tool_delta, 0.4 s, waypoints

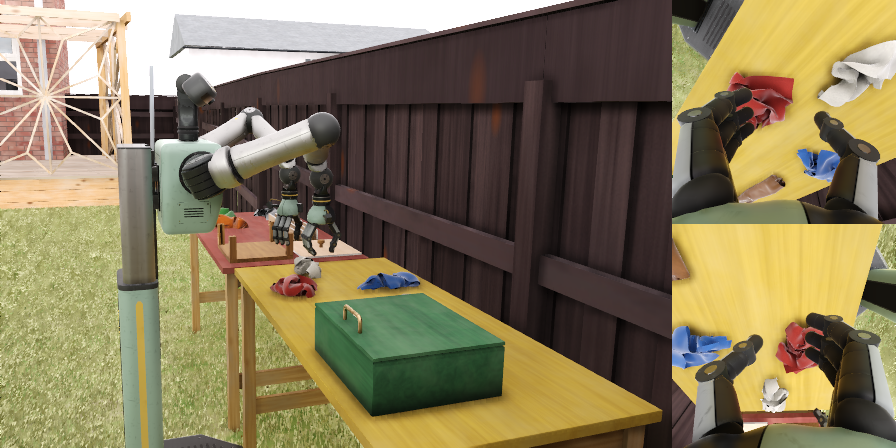R -41 450 2020, 1 100 0, -94 1 -34, 49, tips 0 -34 145, 23 33 146, 0 33 147, -23 33 147. L -163 462 2243, -1 100 0, 50 0 87, 71, tips 0 46 145, 23 -44 146, 0 -44 147, -23 -44 146. Base. Camera 634, 0 18 98, 100 -1 0

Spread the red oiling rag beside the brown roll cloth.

R503500500500500500501t500499500i500500500m500500500r500501500 L498498500500500500501t500500500i500500500m500500500r500500500 B500516501
